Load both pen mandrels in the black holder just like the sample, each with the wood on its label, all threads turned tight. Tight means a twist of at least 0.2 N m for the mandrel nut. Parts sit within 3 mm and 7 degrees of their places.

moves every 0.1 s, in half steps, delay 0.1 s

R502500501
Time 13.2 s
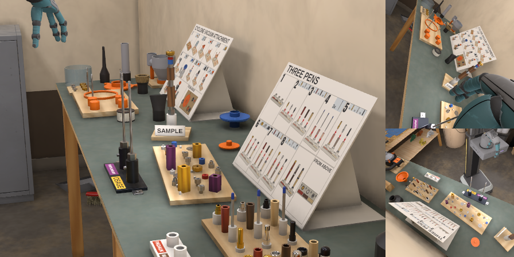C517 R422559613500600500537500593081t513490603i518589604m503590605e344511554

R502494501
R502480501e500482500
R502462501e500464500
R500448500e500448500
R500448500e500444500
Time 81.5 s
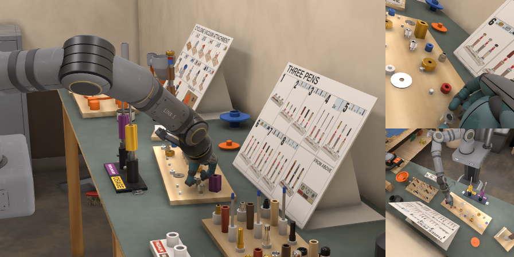C517 R506642600477595522569500572012t514522590i515556592m505537562e458556518

Ri500495500
Ri500495500
Rt500502500i500495500
Rt500499500i500499500
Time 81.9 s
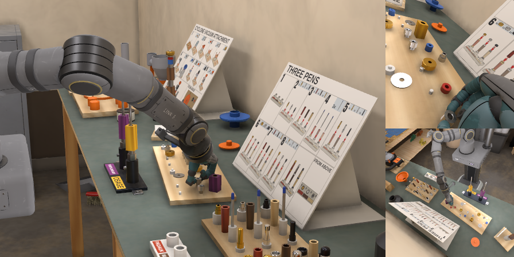C517 R506642600476595522569500572006t515525590i515551592m505537562e458556518

Rt500501499i500499499m500500499
Rm500500497
Rt500503499i500497499
Rm500500497
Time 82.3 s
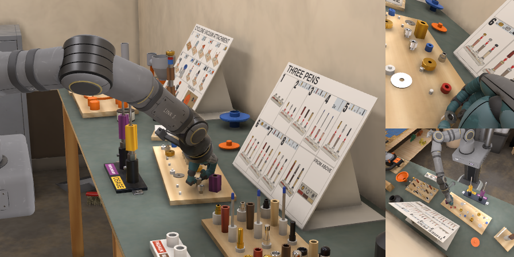C517 R506642600476595522569500572006t515525590i515550591m505537560e458556518

Rm500500498
Rm500500498
hold
hold
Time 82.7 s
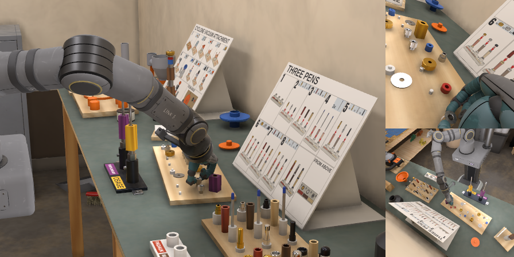C517 R506642600476595522569500572005t515526590i515549592m505537558e458556518

R500488500
R500474500
R497454500
R495436504500504500500
R485416511500514500500
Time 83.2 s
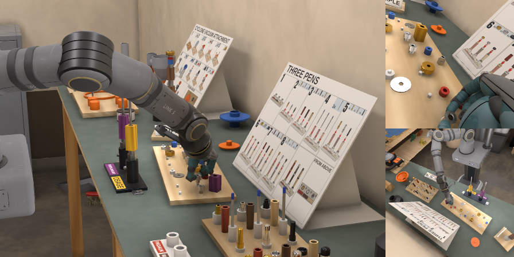C517 R506637600477595522569500572005t515526590i515549592m505537557e457552518

R474400519500526500500
R463388525500536500500
R458384529501540498500
R456382530501542498500
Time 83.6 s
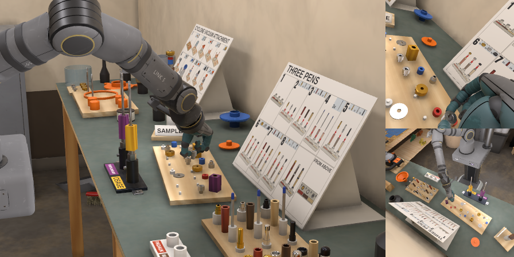C517 R503623603479595525577500564005t515526590i515549592m505537557e452536522

R455382532501544498500
R455382532500544500500
R453382535498544499500
R447388541498542499500
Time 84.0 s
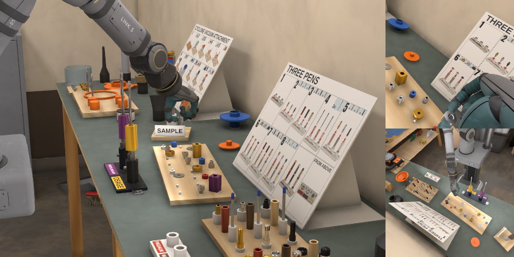C517 R495604608487595529590499543005t515526590i515549592m505537557e434513537

R436394548501542498500
R425408557501542498500
R414426562501544498500
R410450568501544498500
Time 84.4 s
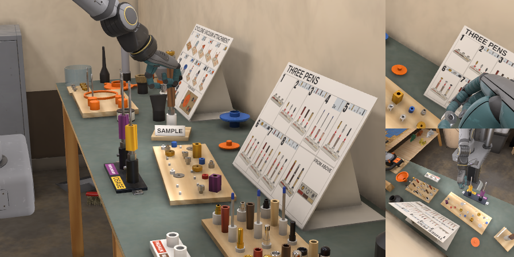C517 R484585617496595532599499517005t515526590i515549592m505537557e410503548

R408468572501544498500
R413484568501538498500e495504524
R423492561500534497500
R439498548501528498500
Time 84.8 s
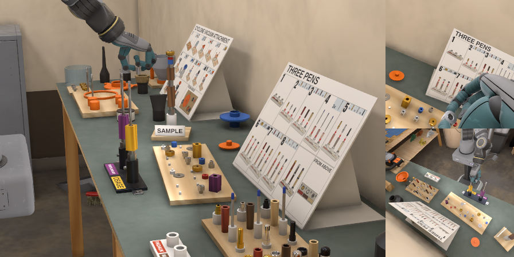C517 R470580627503595532600498495005t515526590i515549592m505537557e406503550

R452500537500520500500
R469500522500512500500
hold
hold
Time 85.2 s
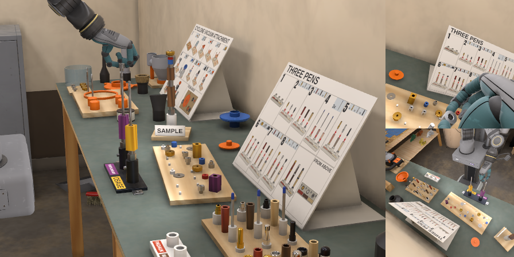C517 R461580635509595531598497482005t515526590i515549592m505537557e407504554

R501500498
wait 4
R502500497
hold
hold
R504498498
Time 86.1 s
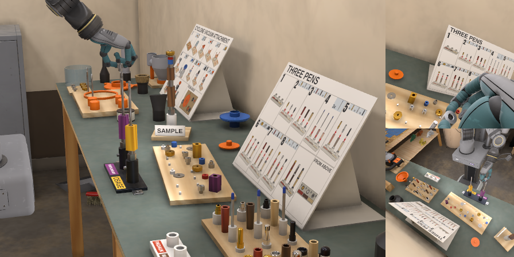C517 R461580635509595531598497481005t515526590i515549592m505537557e407505555

hold
hold
hold
R503500507
R504502515
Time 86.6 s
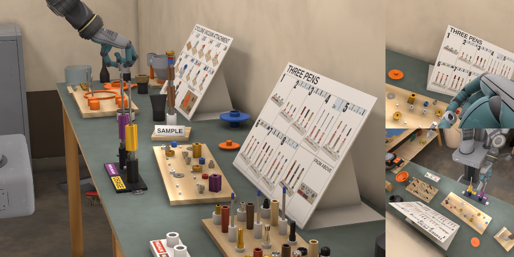C517 R461580635509595531598497481005t515526590i515549592m505537557e408505555

R506506516
R503508510
R503510502
R501510498
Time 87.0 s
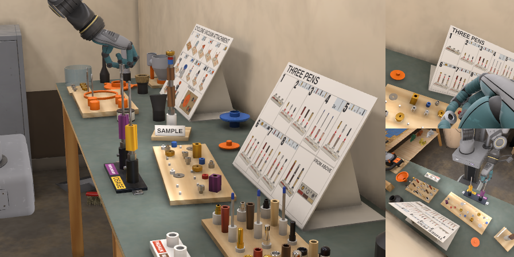C517 R461581637509595531598497481005t515526590i515549592m505537557e409506557

R501510498
hold
hold
hold
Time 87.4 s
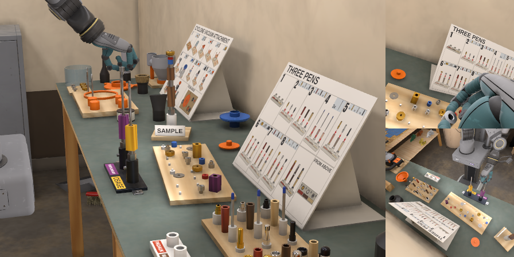C517 R461582637509595531598497481005t515526590i515549592m505537557e409506557

hold
R502516497
R501534498
R501560498
R501576498
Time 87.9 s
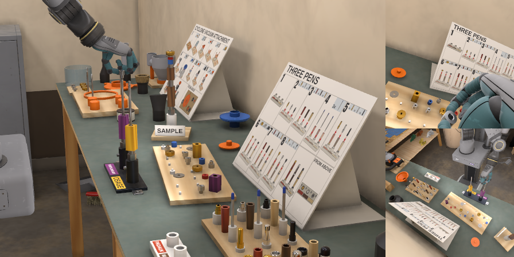C517 R461586637509595531598497481005t515526590i515549592m505537557e410506558

R502588497
R502590497
R502582497
R501570498
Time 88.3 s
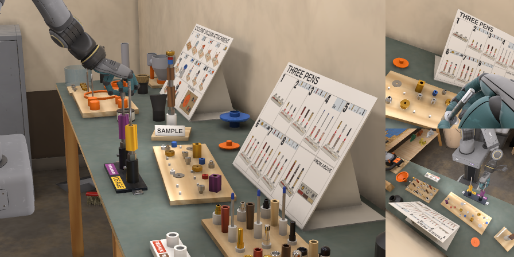C517 R461602637509595531598497481005t515526590i515549592m505537557e414510565

R501554498
R501538498
R501522498
hold
